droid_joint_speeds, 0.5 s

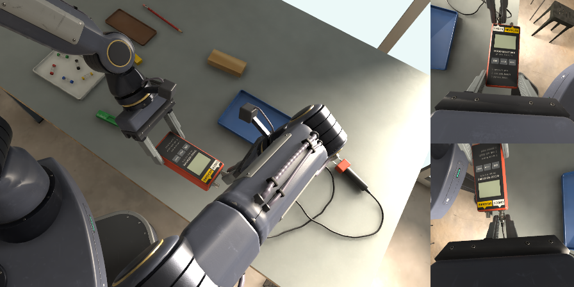R joints -24 64 -4 52 5 95 82, 493 38 957, -49 14 -86, 74 59 -32, 13. L joints -6 12 -11 127 31 32 99, 388 138 960, 23 -53 -82, -77 -61 18, 65. Torso joints 508. Camera 372 -129 1572, 17 36 -92, 94 -33 4

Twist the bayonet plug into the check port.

[0.00, 0.01, 0.00, -0.01, 0.00, 0.01, 0.00, 0.76, 0.00, 0.00, 0.00, 0.00, 0.00, 0.00, 0.00, 0.50, 0.000]
